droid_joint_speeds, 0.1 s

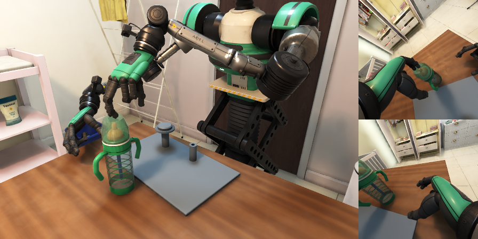R joints 49 32 -40 70 -96 40 -159, 657 -104 63, 0 79 -62, 100 0 1, 82, tips 15 -2 124, 24 95 126, 6 96 125, -10 40 66, -21 39 60. L joints 80 21 -57 87 38 -95 56, 613 60 224, 1 0 -100, -99 -12 -1, 74, tips 15 -2 125, 24 -91 126, 6 -92 124, -10 -40 66, -22 -39 60. Torso joints 241. Base. Camera 920 577 461, -62 -66 -42, -73 69 -1

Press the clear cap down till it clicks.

[0.01, -0.01, 0.00, -0.02, 0.00, 0.00, -0.01, 0.14, 0.000, 0.000, 0.000, 0.000, 0.000, 0.000, 0.000, 0.000, 0.000, 0.000, 0.000, 0.000, 0.000, 0.000, 0.000, -0.03, 0.00, -0.01, -0.02, -0.02, 0.04, 0.00, 0.24, 0.000, 0.000, 0.000, -0.005, -0.012, -0.005, 0.000, 0.000, 0.000, 0.000, 0.000, 0.000, 0.000, 0.000, 0.000, -0.001, 0.000, 0.000, 0.00]
